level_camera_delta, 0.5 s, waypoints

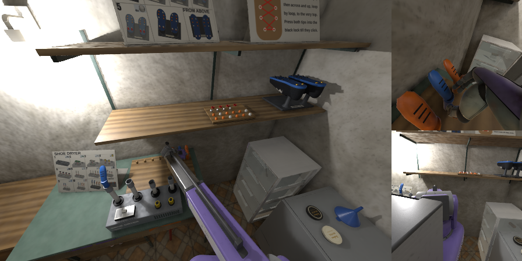R -125 840 763, -13 91 40, 95 1 31, 36, tips 15 22 122, 23 73 123, 6 73 123, -8 31 78, -18 32 70. Base. Camera 922, 0 60 80, 100 0 0

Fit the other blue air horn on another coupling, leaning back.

R495523510501499499501t500500500i500499500m500500500r500500500l500500500 B500500500
